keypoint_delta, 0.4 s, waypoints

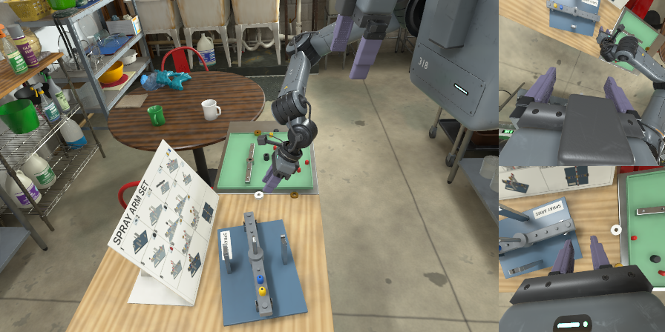R 1 682 749, -50 87 -1, 0 1 100, 33. L 163 233 586, -17 98 11, -13 -13 98, 94. Base. Camera 1687, -5 63 78, 100 8 0

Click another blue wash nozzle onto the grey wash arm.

R520528635495500514507500513 L500500500500500500500500500 B500500500
